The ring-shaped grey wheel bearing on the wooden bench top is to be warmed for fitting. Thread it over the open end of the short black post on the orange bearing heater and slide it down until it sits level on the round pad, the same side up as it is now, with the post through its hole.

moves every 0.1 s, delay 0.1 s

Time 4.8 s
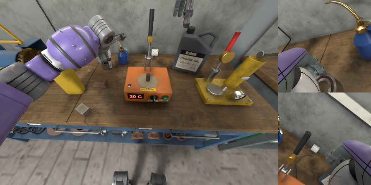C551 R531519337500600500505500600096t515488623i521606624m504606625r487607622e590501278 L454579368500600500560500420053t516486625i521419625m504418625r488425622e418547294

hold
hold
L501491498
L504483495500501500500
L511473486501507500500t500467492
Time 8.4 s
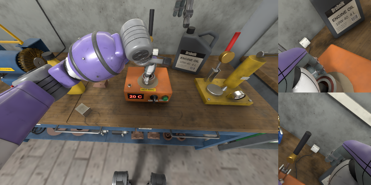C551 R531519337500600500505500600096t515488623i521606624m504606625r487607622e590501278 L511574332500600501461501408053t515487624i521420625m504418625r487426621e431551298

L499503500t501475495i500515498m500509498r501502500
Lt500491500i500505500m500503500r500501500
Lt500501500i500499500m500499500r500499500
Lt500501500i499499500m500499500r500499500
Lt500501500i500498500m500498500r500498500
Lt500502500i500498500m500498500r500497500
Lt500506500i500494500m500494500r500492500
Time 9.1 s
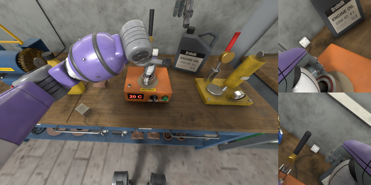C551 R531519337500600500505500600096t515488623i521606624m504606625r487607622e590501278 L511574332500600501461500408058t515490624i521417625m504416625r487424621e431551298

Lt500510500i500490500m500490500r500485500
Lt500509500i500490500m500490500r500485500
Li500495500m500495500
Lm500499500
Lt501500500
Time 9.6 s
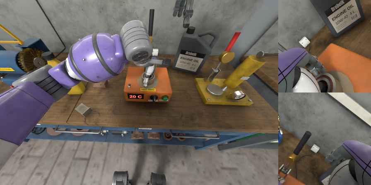C551 R531519337500600500505500600096t515488623i521606624m504606625r487607622e590501278 L511575332500600500462500408079t515500624i521407625m504406625r487407621e430551298

L501498500t500499500
L501492500t500499500
L500484500
L500473499e501484505
L499465498e502479506
L498459494e502477506
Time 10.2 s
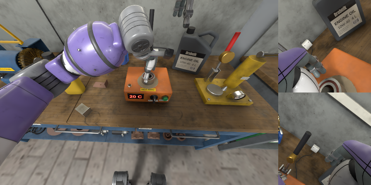C551 R531519337500600500505500600096t515488623i521606624m504606625r487607622e590501278 L511567331500600501461500408078t515500624i521407625m504406625r487407621e431547299

L496460490e503477505
L494466485e498480503
L493477482e494482501
L493487484e492485500
L495493488e491488499
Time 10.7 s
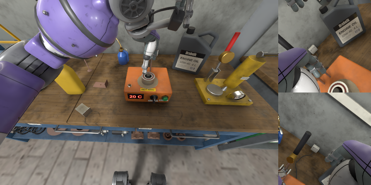C551 R531519337500600500505500600096t515488623i521606624m504606625r487607622e590501278 L508550325500600501462501408078t515500624i521407625m504406625r487407621e431537301

L497497493
hold
hold
hold
hold
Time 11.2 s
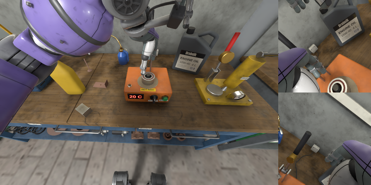C551 R531519337500600500505500600096t515488623i521606624m504606625r487607622e590501278 L507549322500600500462500408078t515500624i521407625m504406625r487407621e429533301

hold
hold
hold
hold
hold
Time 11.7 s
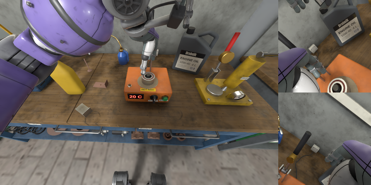C551 R531519337500600500505500600096t515488623i521606624m504606625r487607622e590501278 L507549322500600500462500408078t515500624i521407625m504406625r487407621e429533301

hold
hold
hold
hold
hold
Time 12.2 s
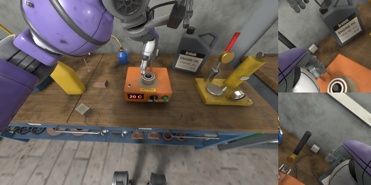C551 R531519337500600500505500600096t515488623i521606624m504606625r487607622e590501278 L507549322500600500462500408078t515500624i521407625m504406625r487407621e429533301

done
